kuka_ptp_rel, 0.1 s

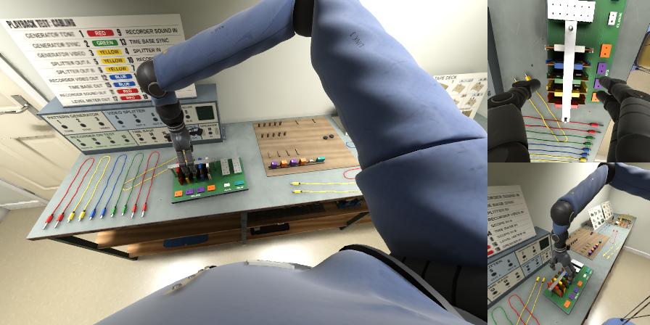R joints 105 3 -108 106 -70 10 7, 620 171 147, 0 -1 -100, -100 -7 0, 107, tips 0 -64 179, 15 65 180, -15 65 180. Torso joints 703. Base. Head -7 52. Camera 132 -11 712, 61 -7 -79, -12 -99 0

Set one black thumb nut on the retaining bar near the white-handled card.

GRIP(152.3)
SET_thumb({thumb_x 0.0, thumb_y -2.7, thumb_z -0.9})
